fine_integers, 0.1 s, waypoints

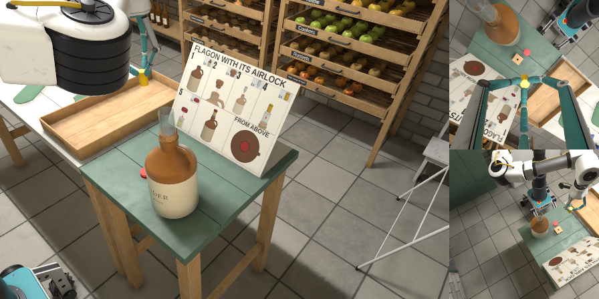R 588 -122 321, 2 1 -100, -20 98 0, 18, tips 0 -13 199, 14 8 199, -15 8 199. Base. Camera 183 -788 716, 56 51 -66, 69 -72 3
58836,-12159,32092,-3184,31085,86,1760,0,-1300,19913,1354,823,19918,-1466,811,19909,0,0,0

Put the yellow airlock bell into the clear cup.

55201,-22616,36585,-3209,31252,8,297,0,-650,19717,403,373,19518,-320,258,19510,-4,36,1
